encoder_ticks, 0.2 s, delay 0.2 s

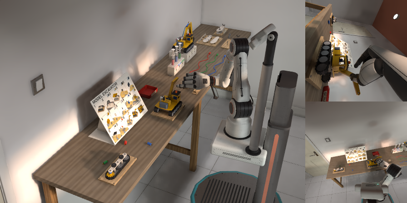R joints 60 17 135 45 121 111, 490 -172 157, 96 9 -26, 6 86 51, 13, tips 22 42 177, 22 91 178, 9 61 104, -14 57 94, -31 55 85. Torso joints 426. Base. Camera -174 2011 1447, 31 -79 -53, -93 -37 0
2736,2242,3587,2565,3427,3313,13,22,42,177,22,91,178,9,61,104,-14,57,94,-31,55,85,426,0,0,2048

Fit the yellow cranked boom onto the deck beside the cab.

2743,2227,3589,2553,3435,3322,15,22,40,177,22,93,178,9,61,105,-14,57,94,-30,55,85,426,0,0,2048
